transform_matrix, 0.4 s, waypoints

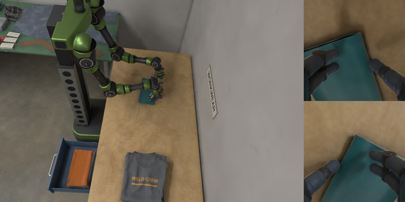R 576 -142 838, -16 -8 -98, -89 -42 18, 44, tips 0 -31 145, 12 30 146, -12 30 146. L 597 58 839, -15 10 -98, 84 -51 -18, 45, tips 0 32 145, 12 -30 147, -12 -30 146. Base. Camera 383 -1261 2432, 9 56 -82, 99 -1 10
right matrix: 0.430 -0.888 -0.160 0.576 -0.903 -0.424 -0.076 -0.142 -0.001 0.177 -0.984 0.838; gripper: 0.044; thumb: 0.000 -0.031 0.145; index: 0.012 0.030 0.146; middle: -0.012 0.030 0.146
left matrix: 0.520 0.840 -0.154 0.597 0.854 -0.511 0.097 0.058 0.003 -0.182 -0.983 0.839; gripper: 0.045; thumb: 0.000 0.032 0.145; index: 0.012 -0.030 0.147; middle: -0.012 -0.030 0.146
base: 0.000 0.000 0.000

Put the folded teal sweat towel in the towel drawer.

right matrix: 0.430 -0.888 -0.161 0.576 -0.903 -0.424 -0.075 -0.142 -0.001 0.177 -0.984 0.821; gripper: 0.045
left matrix: 0.520 0.841 -0.153 0.601 0.854 -0.511 0.096 0.058 0.003 -0.180 -0.984 0.822; middle: -0.012 -0.031 0.146
